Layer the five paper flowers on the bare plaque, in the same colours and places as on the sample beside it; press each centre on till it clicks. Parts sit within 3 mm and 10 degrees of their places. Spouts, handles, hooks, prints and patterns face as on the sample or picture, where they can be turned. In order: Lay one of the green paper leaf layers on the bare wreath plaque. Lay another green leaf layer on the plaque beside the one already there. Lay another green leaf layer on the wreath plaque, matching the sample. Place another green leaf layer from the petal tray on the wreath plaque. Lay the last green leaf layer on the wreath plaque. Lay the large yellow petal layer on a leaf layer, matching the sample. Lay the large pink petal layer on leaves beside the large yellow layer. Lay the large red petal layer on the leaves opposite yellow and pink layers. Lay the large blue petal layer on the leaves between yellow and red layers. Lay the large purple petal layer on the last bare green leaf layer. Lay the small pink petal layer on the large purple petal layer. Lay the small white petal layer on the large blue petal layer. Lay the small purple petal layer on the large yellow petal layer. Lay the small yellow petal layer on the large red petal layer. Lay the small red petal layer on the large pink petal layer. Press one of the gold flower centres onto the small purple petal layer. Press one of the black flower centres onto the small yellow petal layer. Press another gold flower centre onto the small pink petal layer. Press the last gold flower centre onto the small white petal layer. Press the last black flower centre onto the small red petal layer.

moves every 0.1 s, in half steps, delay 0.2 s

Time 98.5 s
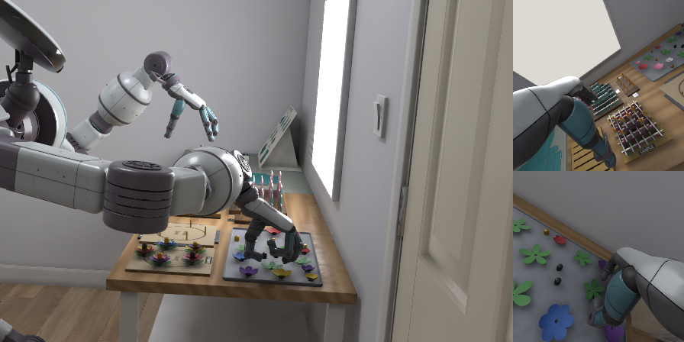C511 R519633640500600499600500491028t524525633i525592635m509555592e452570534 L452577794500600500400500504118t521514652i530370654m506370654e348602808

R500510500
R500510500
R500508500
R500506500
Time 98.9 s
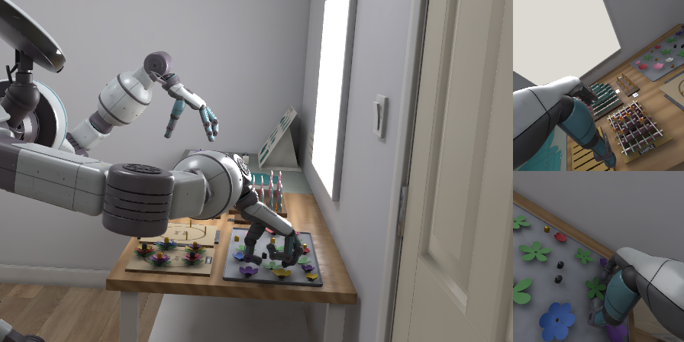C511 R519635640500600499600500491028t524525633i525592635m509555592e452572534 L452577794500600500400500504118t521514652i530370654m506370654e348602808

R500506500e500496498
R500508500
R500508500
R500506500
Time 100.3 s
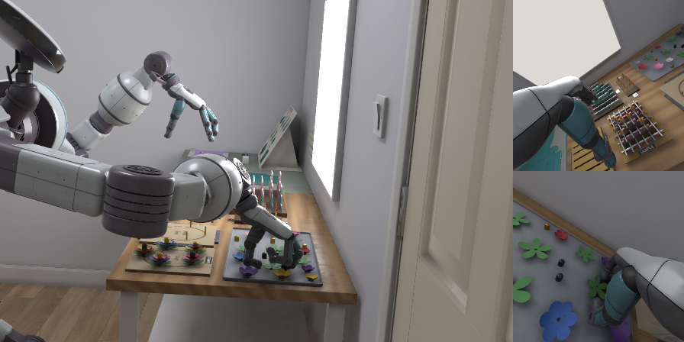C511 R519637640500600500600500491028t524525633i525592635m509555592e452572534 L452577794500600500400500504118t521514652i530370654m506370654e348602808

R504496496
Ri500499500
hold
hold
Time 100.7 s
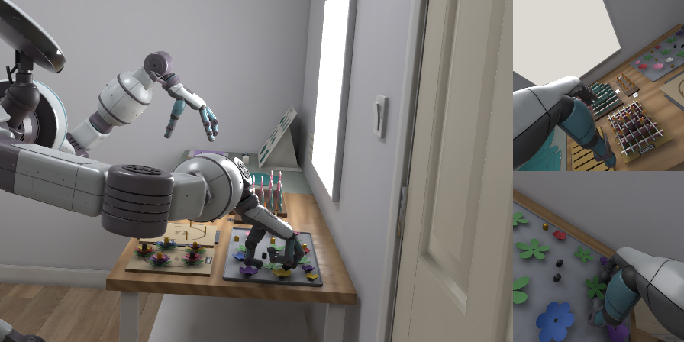C511 R519636640500600500600500491028t524525633i524593635m509555592e452572534 L452577794500600500400500504118t521514652i530370654m506370654e348602808

Rt500502500i500499500
Rt500506500i501495500
Rt500509500i501492500
Rt500510500i501490500
Rt500499500i500499500
Rt500498499i500501499m500500498
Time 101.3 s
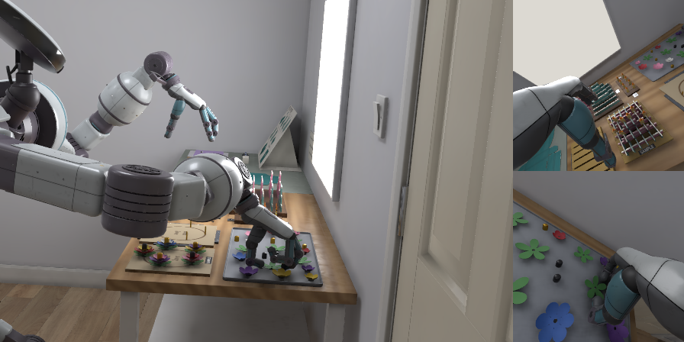C511 R519636640500600500600500491020t524530633i525587635m509555592e452572534 L452577794500600500400500504118t521514652i530370654m506370654e348602808

Rt500496500i500497500m500500501
Rt500502500
Rt500504500
Ri500498500
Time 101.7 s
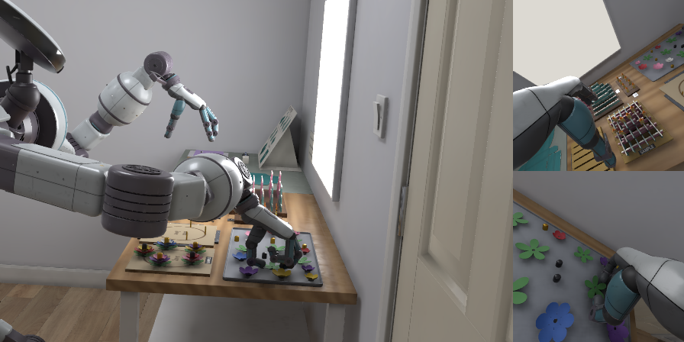C511 R519636640500600500600500491018t524531633i526584635m509555592e452572534 L452577794500600500400500504118t521514652i530370654m506370654e348602808

Rt500499500
Rt500499499i500498499m500500498
Rt500500499m500500496
Rt500501500
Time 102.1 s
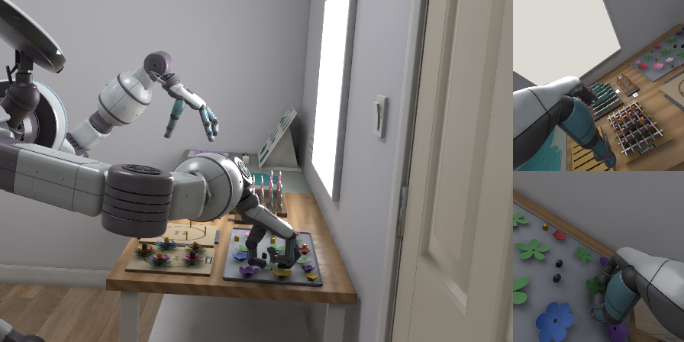C511 R519636640500600500600500491013t524534633i526580635m509555593e452572534 L452577794500600500400500504118t521514652i530370654m506370654e348602808

Rm500500497
hold
Ri500499500
hold
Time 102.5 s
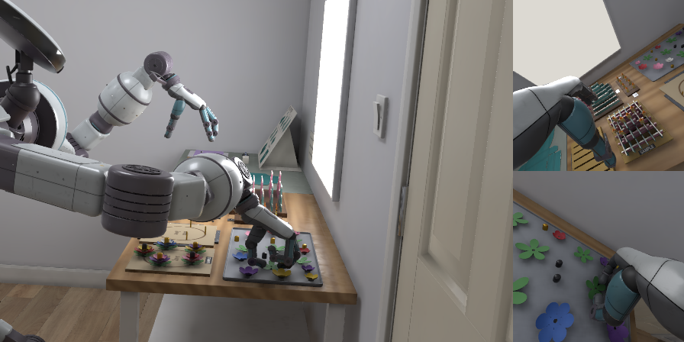C511 R519636640500600500600500491013t524533633i526579635m509555589e452572534 L452577794500600500400500504118t521514652i530370654m506370654e348602808

R500490500
R500476500
R498458504
R491450509500498500500
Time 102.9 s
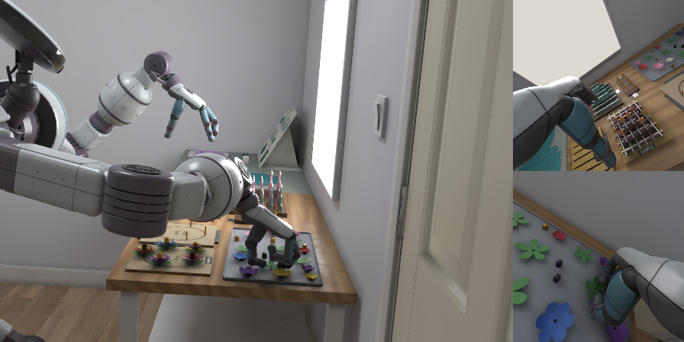C511 R519636640500600500600500491013t524533633i526579635m509555588e452572534 L452577794500600500400500504118t521514652i530370654m506370654e348602808

R472454526500494500500e505474508
R453468547500488500500e509480515
R436484566500482500500t500501500i500499500e514488529
R425496578500480500500e518498537
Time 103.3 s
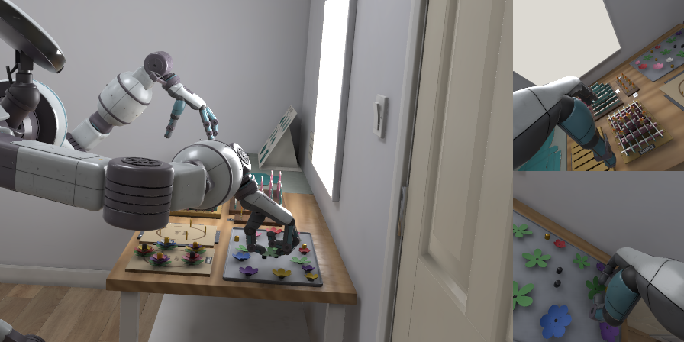C511 R517627642500600500600500492013t524533633i526579635m509555588e452568534 L452577794500600500400500504118t521514652i530370654m506370654e348602808

R419500581500478500500e518500539
R419502581500478502500i500498500e519502545
R419500581500478502500t500501499e521502551
R419500583500478502500e521504553
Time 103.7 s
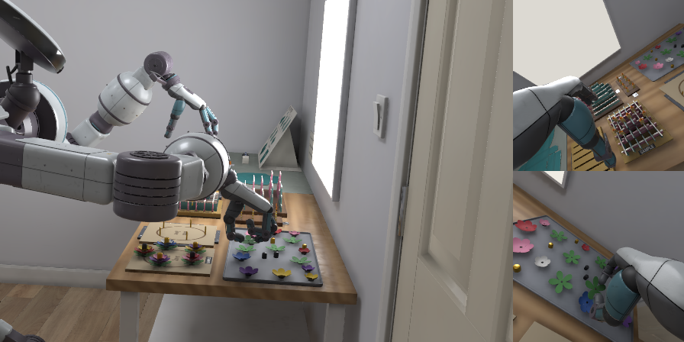C511 R503625656501600500600499506012t524534633i526579635m509555588e455567540 L452577794500600501400500504118t521514652i530370654m506370654e348602808

R419500583500478500500e520502557
R419498583500478500500e520502561
R417502581500478502500e520504565
R419500581502478502500e516502569
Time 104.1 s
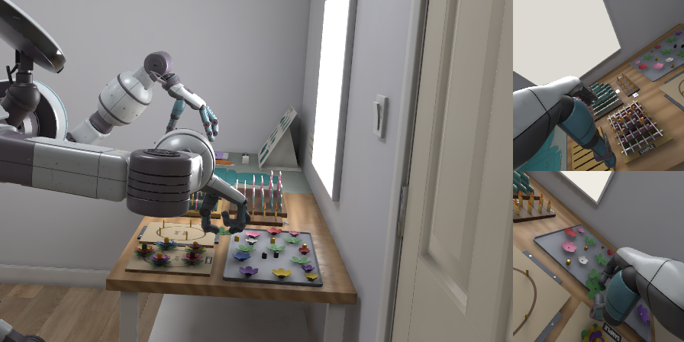C511 R487625673501600500598499521012t524534633i526579636m509555588e459567551 L453577794500600501400500504118t521514652i530370654m506370654e348602808

R421500581502478502500e516502573
R419500583500478500500e515502575
R419502581500478500500e513506579
R419498583502478500500e509502583
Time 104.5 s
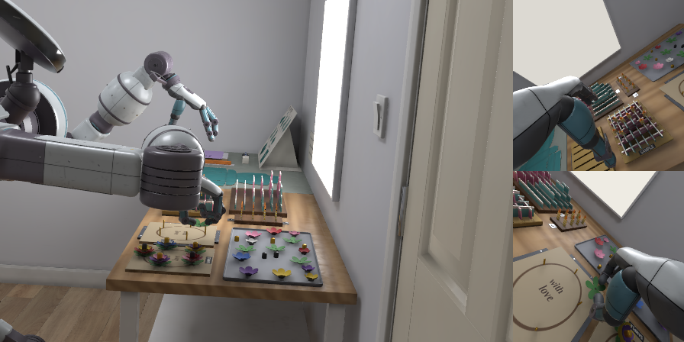C511 R470624690500600500593500536012t524534633i526579636m509555588e463567565 L453577794500600501400500504118t521514652i530370654m506370654e348602808

R425502576502480502500e505504578
R434504568500482502500
R451508551500486500500
R466512534502490500500
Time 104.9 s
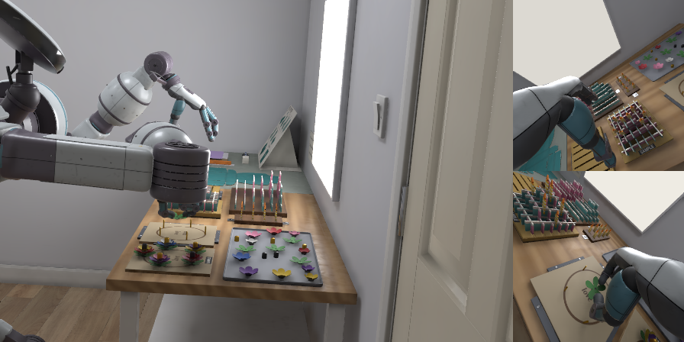C511 R454625706500600500587500549012t524534633i526579636m509555588e465568582 L452577794500600501400500504118t521514652i530370654m506370654e348602808

R483512517
R494510508
R498508502
hold
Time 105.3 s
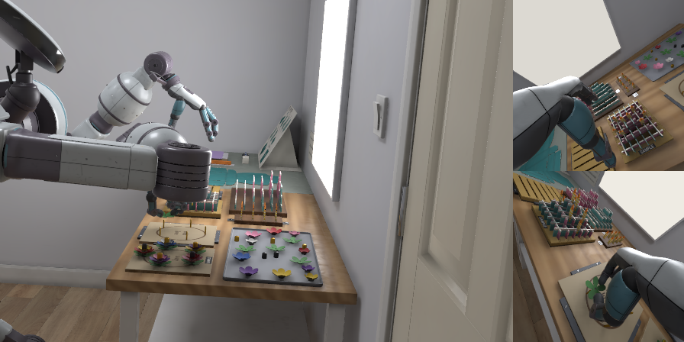C511 R446627714500600500583500555012t524534633i526579636m509555588e465570591 L452577794500600501400500504118t521514652i530370654m506370654e348602808

R500502500
hold
hold
hold
R498502500
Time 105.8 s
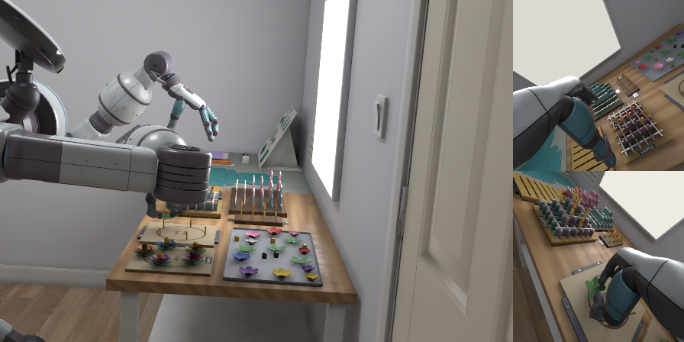C511 R446628714500600501583500555012t524534633i526579636m509555588e465571591 L452577794500600500400500504118t521514652i530370654m506370654e348602808

hold
R498504500
R500504500
R500508500
R500510502
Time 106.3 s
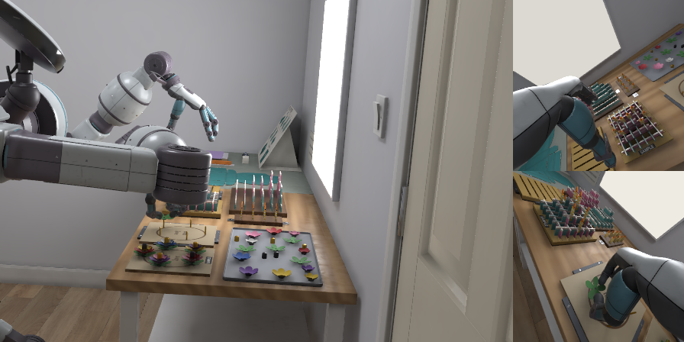C511 R446629714500600501583500555012t524534633i526579636m509555588e465571591 L452577794500600500400500504118t521514652i530370654m506370654e348602808

R500512500
R500512500
R500512500e500498502
R500512500
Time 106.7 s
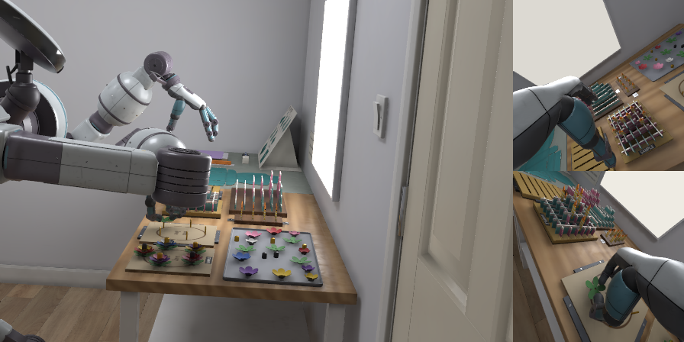C511 R446631715500600500583500555012t524534633i526579636m509555588e465572591 L452577794500600500400500504118t521514652i530370654m506370654e348602808

R500510500
R500512500
R502510500
R500512500
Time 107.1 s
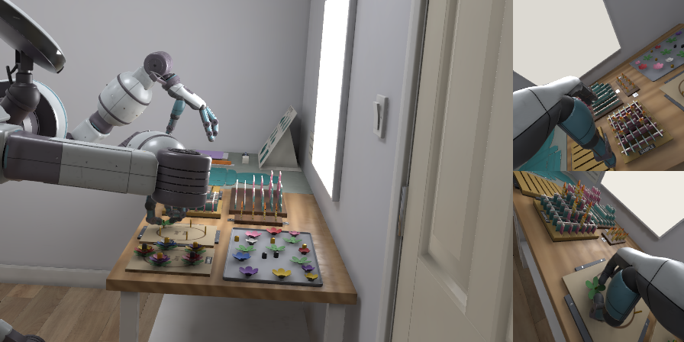C511 R446633715500600500583500555012t524534633i526579636m509555588e465572591 L452577794500600500400500504118t521514652i530370654m506370654e348602808

R500508500
hold
hold
hold
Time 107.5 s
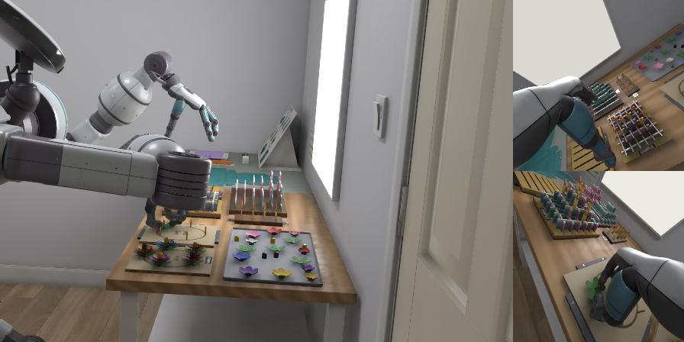C511 R446635715500600500583500555012t524534633i526579636m509555588e465574591 L452577794500600500400500504118t521514652i530370654m506370654e348602808

Ri500499499
Rt500497500i500504499m500500502
Rt500494501i499509499m500500504
Rt500493502i499510500m500500504
Rt500496500
hold
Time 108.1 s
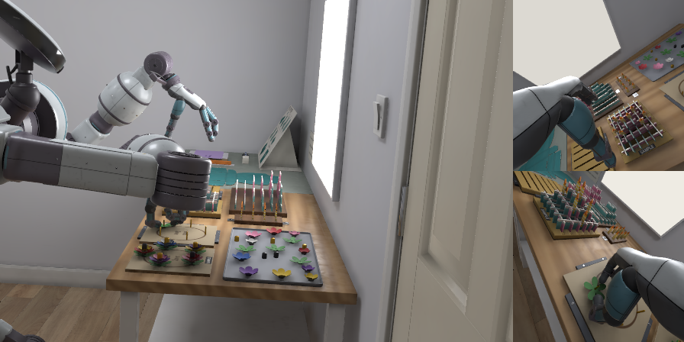C511 R446635715500600501583500555019t524530634i526585635m509555591e465574591 L452577794500600500400500504118t521514652i530370654m506370654e348602808

hold
hold
R500492500
R500480500
R504468498
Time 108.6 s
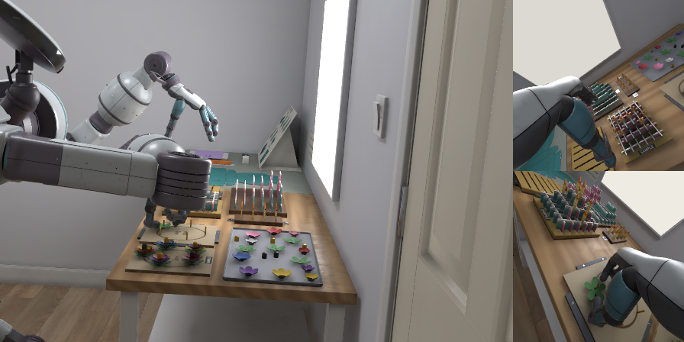C511 R446635715500600500583500555024t524527633i525589635m509555593e465574591 L452577794500600500400500504118t521514652i530370654m506370654e348602808

R512460495498498500500
R535464484498496500500e502470470
R564474474500494500500e501474444
R589486461500492500500e499486426
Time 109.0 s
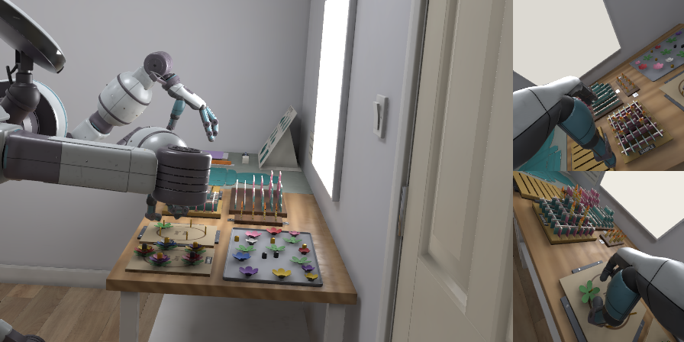C511 R447628714500600500583500556024t524527633i525589635m509555593e465571590 L452577794500600500400500504118t521514652i530370654m506370654e348602808

R603494456500488500500e495494420
R609498455500488500500e493496419
R611500455502488500500e490498427
R609502453502490500500e488500431
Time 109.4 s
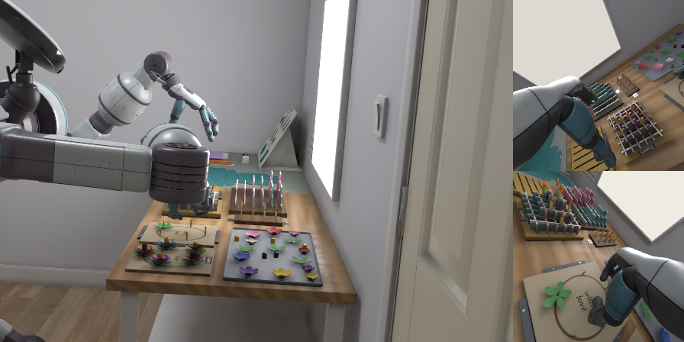C511 R465625706500600499579500562024t524527633i525589635m509555593e465567578 L453577794500600500400500504118t521514652i530370654m506370654e348603808

R609500453502488500500e488498441
R609500453500488500500e489500451
R611500455500488500500e491502457
R611500455500490500500e492502467
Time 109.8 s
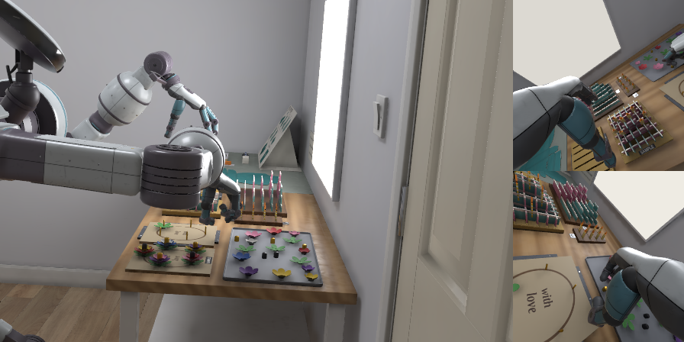C511 R487626697500600500573500568024t524527633i525589635m509555593e463567564 L452577794500600500400500504118t521514652i530370654m506370654e348602808

R609500455502490500500e494502474
R601502456502490500500e495504482
R591506462500492498500e497508490
R570512472500494498500e498510496
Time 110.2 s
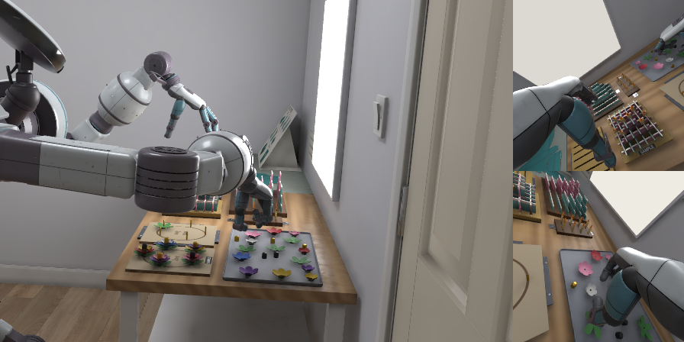C511 R509626687499600500568501573024t524527633i525589635m509555593e461567558 L452577794500600501400500504118t521514652i530370654m506370654e348602808

R545518483500496498500
R525520490
R510516497500498500500
R502514498
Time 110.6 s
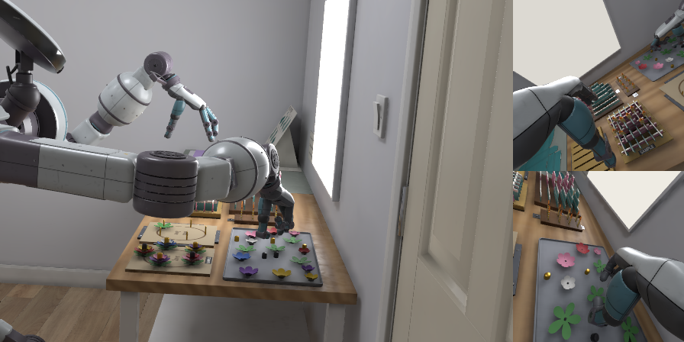C511 R522629682500600500565500576024t524527633i525589635m509555593e461569556 L453577794500600500400500504118t521514652i530370654m506370654e348603808

R500508500
R500504500
hold
hold
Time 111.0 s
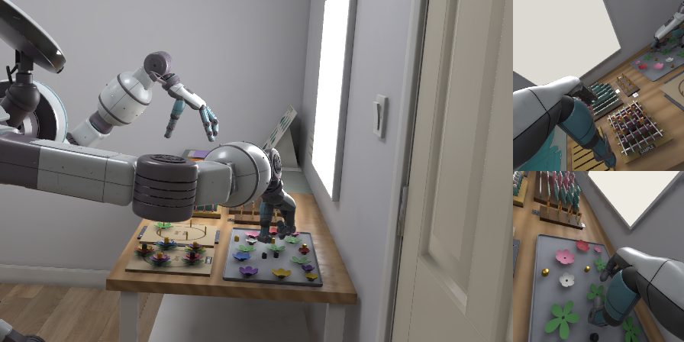C511 R523631682500600500564500577024t524527633i525589635m509555593e461571556 L452577794500600500400500504118t521514652i530370654m506370654e348603808

R500506500
R500514498
R498522498
R498524498
R500520500
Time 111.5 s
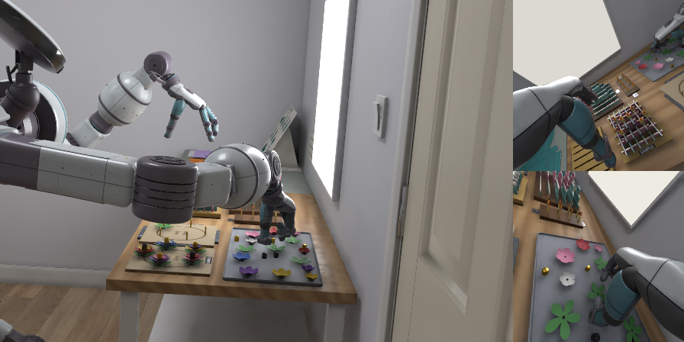C511 R523633682500600500564500577024t524527633i525589635m509555593e461571556 L452577794500600500400500504118t521514652i530370654m506370654e348602808

R502514500
R500508500
hold
hold
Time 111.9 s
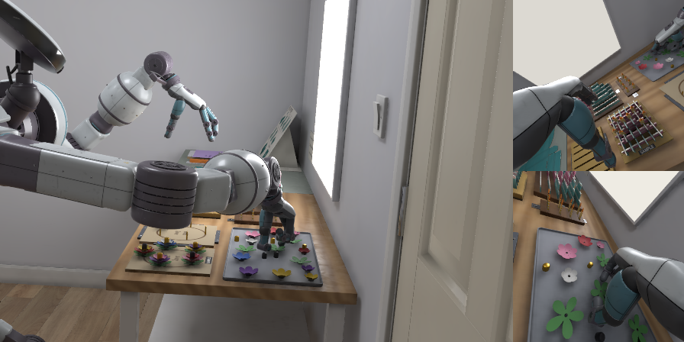C511 R523636681500600500564500577024t524527633i525589635m509555593e461574556 L452577794500600500400500504118t521514652i530370654m506370654e348603808

hold
Rt500504500i500497500
Rt500505500i500495500
hold
Ri501495500
Ri501495500
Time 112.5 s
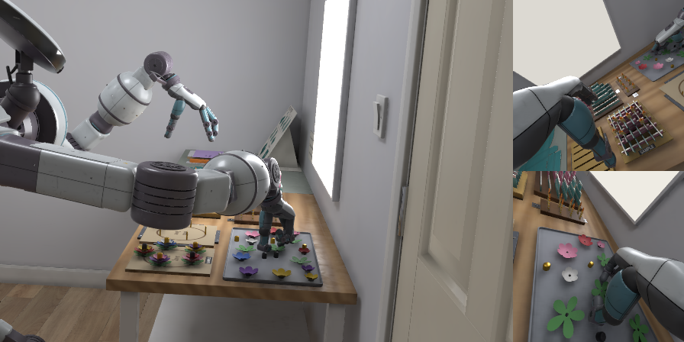C511 R523637681500600500564500577020t524530633i525586635m509555593e460574556 L452577794500600500400500504118t521514652i530370654m506370654e348603808

Rt500501500
Rt500503500i499500500
Rt500500499i500499499m500500499
Rm500500498
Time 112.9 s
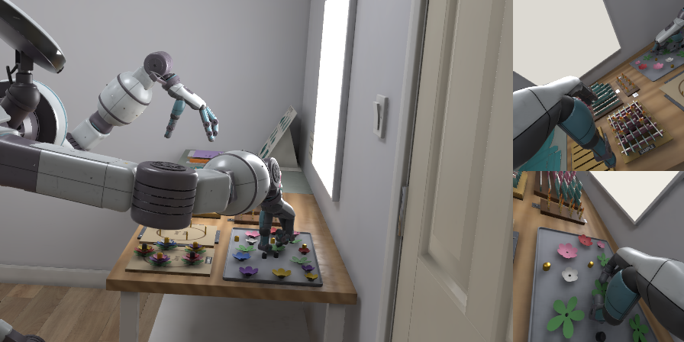C511 R523636681500600500564500577015t524532633i526581635m509555593e460574556 L452577794500600500400500504118t521514652i530370654m506370654e348602808

Ri500498500m500500497
Rm500500497
Rt500501500
hold
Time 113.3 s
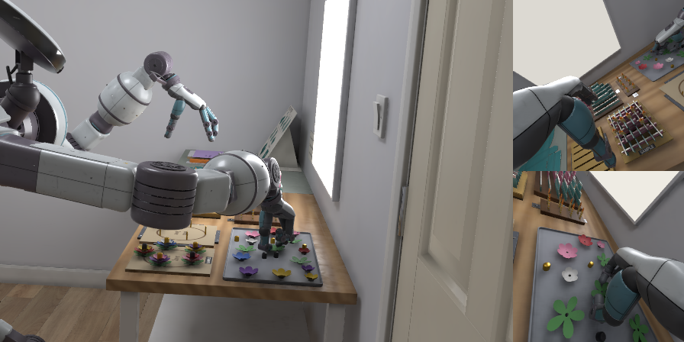C511 R523637681500600500564500577014t524533632i526580635m509555591e460574556 L452577794500600500400500504118t521514652i530370654m506370654e348603808

Ri500498499m500500499
Rm500500498
Rt500501500m500500498
Rm500500498
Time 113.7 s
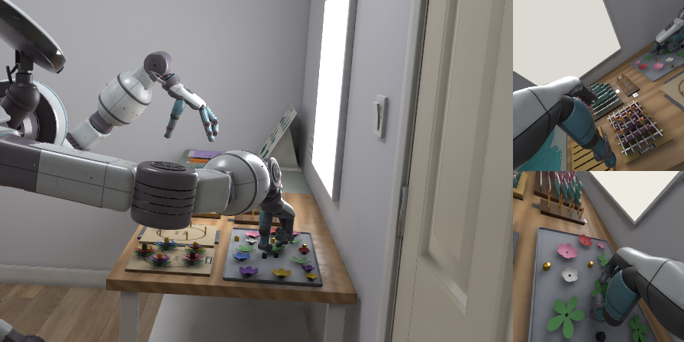C511 R523636681500600500564500577013t524533633i526580635m509555589e460574556 L452577794500600500400500504118t521514652i530370654m506370654e348603808

hold
Rt500501500i500498500m500500499
Rt500501500
Rm500500499
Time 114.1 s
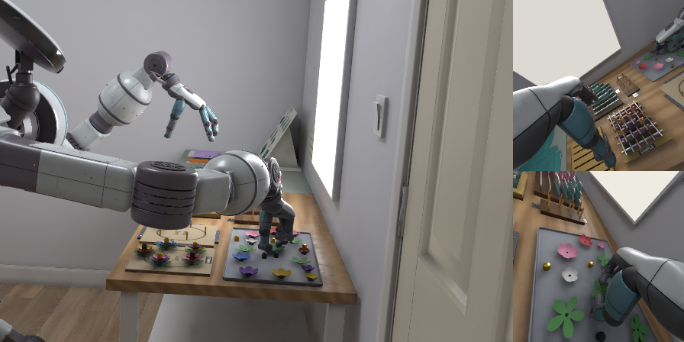C511 R523636681500600500564500577012t524534633i526579634m509555586e460574556 L452577794500600500400500504118t521514652i530370654m506370654e348603808

R500492500t500502500i500498500
R500478500m500500499
R498460504t500502499m500500499e502474500
R492448507500498498500t500503499e502466500
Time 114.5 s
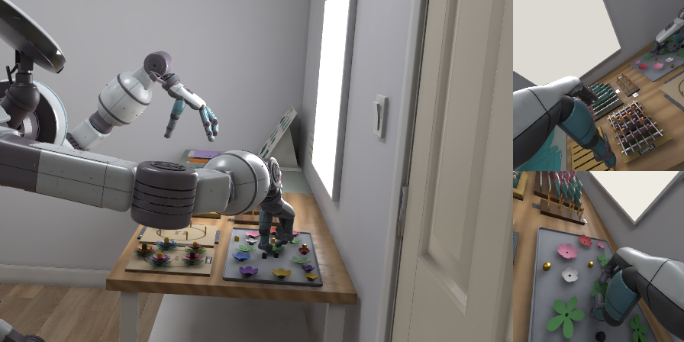C511 R523636681500600500564500577011t524534633i526578635m509555585e460574556 L452577794500600500400500504118t521514652i530370654m506370654e348603808

R475450516500496500500e502470502
R452466531500492500500i500499499e503482508
R431484546500488500500t500502499m500500501e505490516
R420494557500486500500t500501500e507494522
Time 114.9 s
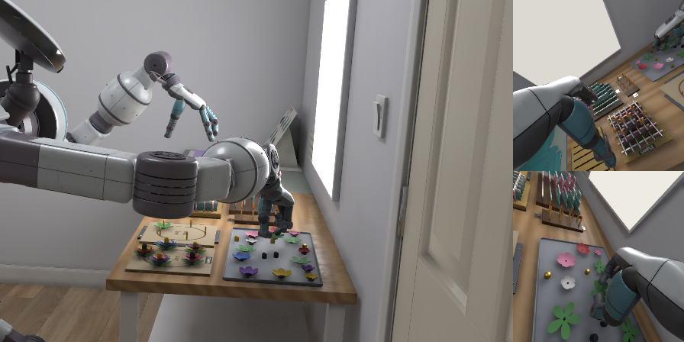C511 R521627683500600500563500577010t524535633i526578635m509555584e461568556 L452577794500600500400500504118t521514652i530370654m506370654e348602808

R414498561500486500500i500499500m500500502e508498531
R412502561500484502500e508502533
R412500559500484502500t500502499e508500535
R412502559500484502500t500501499e508500539
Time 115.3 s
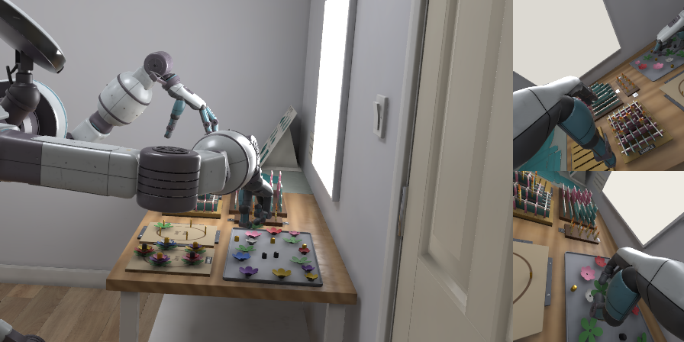C511 R506625693501600500556500583010t524535633i526578635m509555586e462567560 L452577794500600500400500504118t521514652i530370654m506370654e348603808

R412500559500486500500e508502541
R412500561500486500500m500500501e507502547
R412500561500484500500i500500499m500499502e507502549
R414500561500484502500e507500553
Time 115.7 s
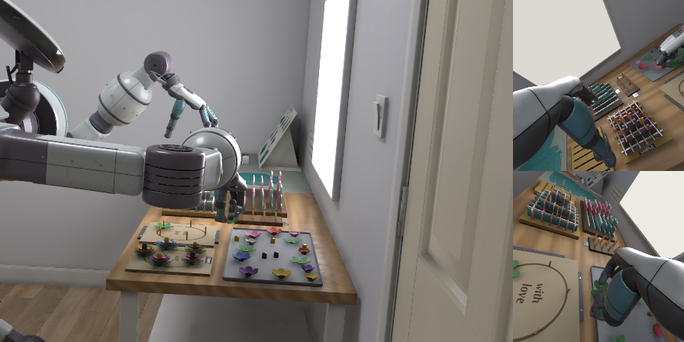C511 R486625707500600500546500589010t524536633i526578635m509555586e464567570 L452577794500600501400500504118t521514652i530370654m506370654e348602808

R418502557500486502500m500500502e505502548
R429504550500488500500t500501500i500498500e505504546
R444508537502490500500t500502500m500500498e502506536
R460512526i500498499m500500497e501512524
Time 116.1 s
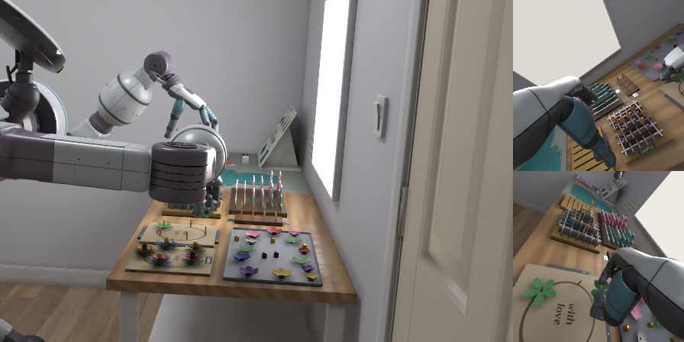C511 R471625718500600500538500593010t524536633i526579635m509554589e465567578 L452577794500600501400500504118t521514652i530370654m506370654e348602808

R481510515502496500500t500502499m500500496
R492512505i500499499
R498508502t500501499m500500499
R500506500
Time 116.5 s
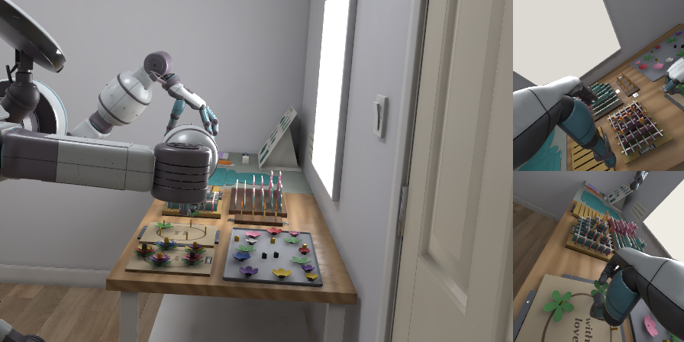C511 R462627724500600500533500594010t524536633i526578635m509554586e465569584 L452577794500600501400500504118t521514652i530370654m506370654e348602808

Rt500502499
Ri500498499
Rm500500499
hold
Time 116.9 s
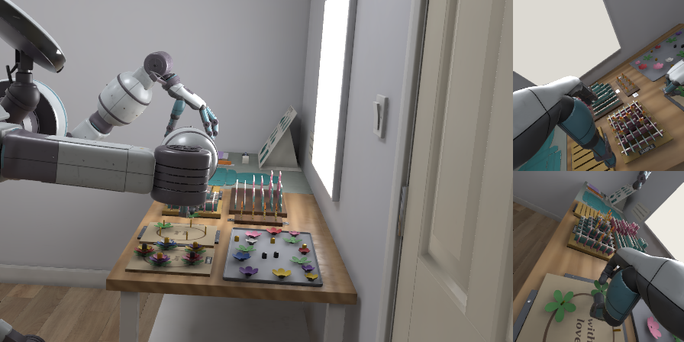C511 R462628724500600501532499595010t524536633i526579635m509554585e465570584 L452577794500600500400500504118t521514652i530370654m506370654e348602808

hold
R500500498498502500500m500500499
R500500496498506500500
R500502496500508500500
R500506498
R500508500
R500510500
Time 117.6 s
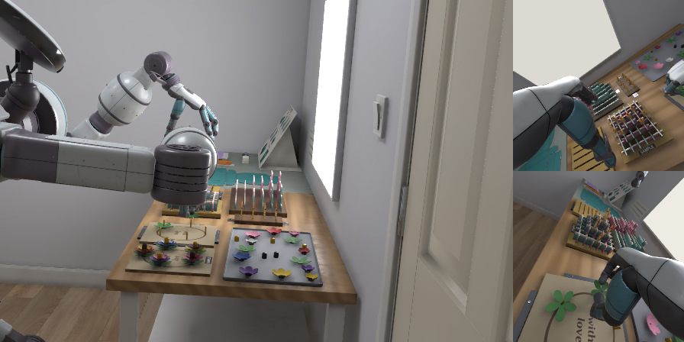C511 R462628723500600500536500593010t524536633i526579635m509554583e465570584 L452577794500600500400500504118t521514652i530370654m506370654e348602808

R500510500
R500512500
R500512500
R500512500
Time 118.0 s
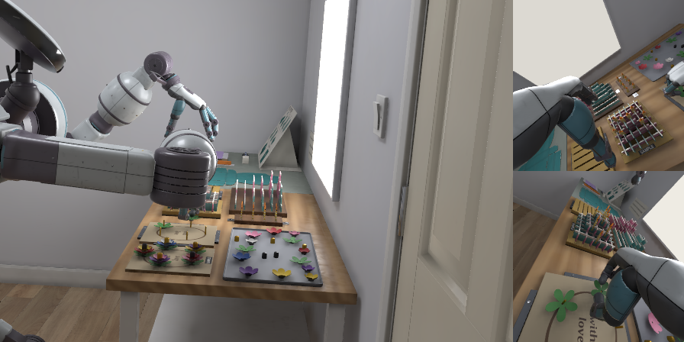C511 R462630723500600500536500593010t524536633i526579635m509554583e465571584 L452577794500600500400500504118t521514652i530370654m506370654e348602808

R500510500
R500510500
R500512500
R500512500
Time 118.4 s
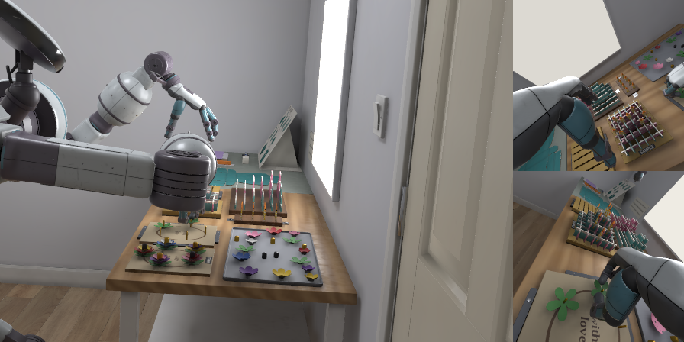C511 R462633723500600500536500593010t524536633i526579635m509554583e465573584 L452577794500600500400500504118t521514652i530370654m506370654e348602808

R500510500
hold
hold
hold
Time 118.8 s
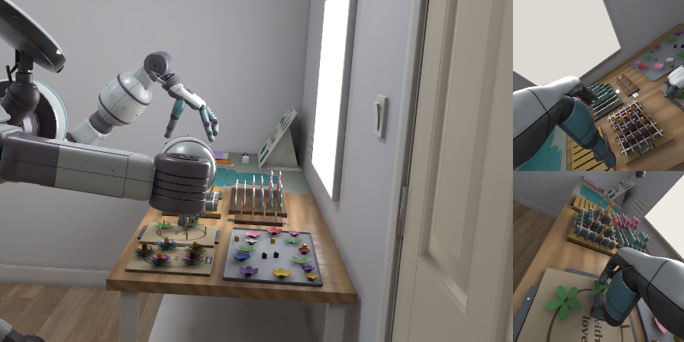C511 R462635723500600500536500593010t524536633i526579635m509554583e465574584 L452577794500600500400500504118t521514652i530370654m506370654e348602808

Rt500501500i500499500
Rt500497501i499504500m500500504
Rt500493501i499509500m500500508
Rt500492501i499510500m500501508
Rt500494500m500500506
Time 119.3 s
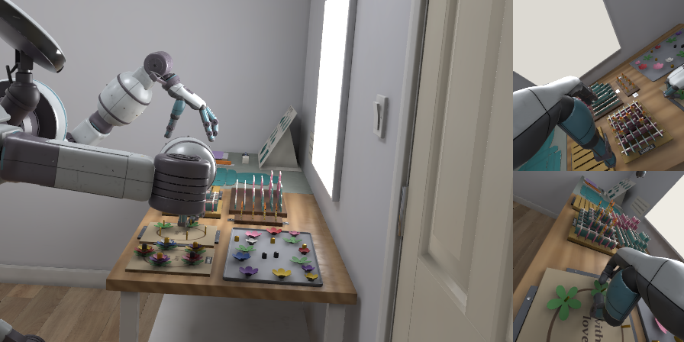C511 R462635723500600500536500593012t524534634i526581635m509554586e465574584 L452577794500600500400500504118t521514652i530370654m506370654e348602808

Rt500497499
hold
hold
R500494500e502488502
R500482500
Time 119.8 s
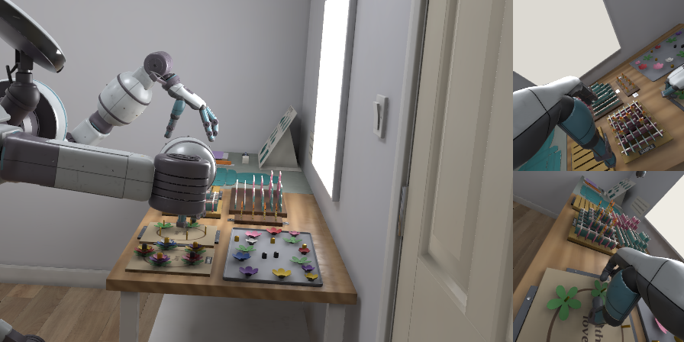C511 R462635723500600500536500593024t524527633i525589635m509554593e465574584 L452577794500600500400500504118t521514652i530370654m506370654e348602808

R504468500
R512458497
R533462490500502500500
R559474482500504500500e499482480
